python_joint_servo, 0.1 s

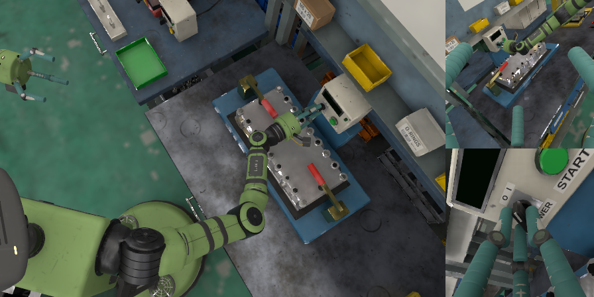R joints 32 47 -46 63 -45 -54 -34, 626 -577 249, 71 -71 0, -60 -60 -53, 17. L joints 36 46 -9 109 -48 75 -38, 419 123 528, -4 -100 -7, -99 3 14, 102. Torso joints 873. Camera 134 -382 1279, 27 7 -96, 23 -97 -1
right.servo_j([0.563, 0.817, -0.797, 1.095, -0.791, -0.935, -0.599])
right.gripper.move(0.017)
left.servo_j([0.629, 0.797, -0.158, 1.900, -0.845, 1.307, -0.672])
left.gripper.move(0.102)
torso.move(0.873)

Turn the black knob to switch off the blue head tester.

right.servo_j([0.602, 0.840, -0.894, 1.092, -0.757, -0.966, -0.999])
right.gripper.move(0.000)
left.servo_j([0.628, 0.798, -0.157, 1.904, -0.844, 1.306, -0.670])
